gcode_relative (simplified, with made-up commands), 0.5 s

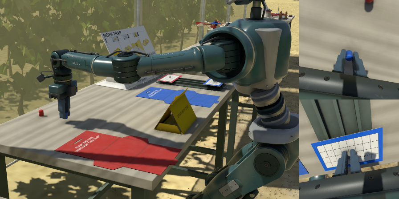R 311 -395 43, -1 0 -100, 14 -99 0, 8. L 585 400 32, 0 -1 -100, 14 -99 1, 17. Base. Camera -351 1338 503, 49 -81 -30, -85 -52 2

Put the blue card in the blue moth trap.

T1 G91 G1 X16.2 Y48.2 Z41.8 A0.0 B0.0 C0.0 S0.0
T2 G91 G1 X-52.7 Y-78.5 Z42.8 A0.0 B0.0 C0.0 S0.6
